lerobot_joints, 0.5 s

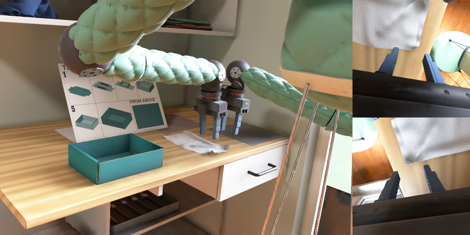R joints -5 31 -2 118 36 -106 -65, 546 -391 878, 1 7 -100, 99 -13 0, 50. L joints 61 2 -97 91 61 -79 -5, 559 -285 878, -1 -7 -100, -99 13 0, 51. Torso joints 885. Base. Camera -83 670 1221, 62 -74 -25, -75 -65 7
{"right_j1.pos": -5.3, "right_j2.pos": 30.5, "right_j3.pos": -1.7, "right_j4.pos": 118.0, "right_j5.pos": 35.5, "right_j6.pos": -105.8, "right_j7.pos": -65.3, "right_grip.pos": 46, "left_j1.pos": 60.9, "left_j2.pos": 2.3, "left_j3.pos": -97.0, "left_j4.pos": 91.1, "left_j5.pos": 60.5, "left_j6.pos": -79.1, "left_j7.pos": -5.1, "left_grip.pos": 46, "t1.pos": 884.8, "forward.pos": 0.0, "left.pos": 0.0, "turn_left.pos": 0.0}

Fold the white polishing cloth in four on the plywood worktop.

{"right_j1.pos": -6.6, "right_j2.pos": 31.0, "right_j3.pos": -2.3, "right_j4.pos": 117.0, "right_j5.pos": 36.8, "right_j6.pos": -101.4, "right_j7.pos": -65.7, "right_grip.pos": 38, "left_j1.pos": 60.0, "left_j2.pos": 1.3, "left_j3.pos": -98.3, "left_j4.pos": 89.9, "left_j5.pos": 58.2, "left_j6.pos": -78.1, "left_j7.pos": -4.3, "left_grip.pos": 39, "t1.pos": 884.4, "forward.pos": 0.0, "left.pos": 0.3, "turn_left.pos": 0.0}
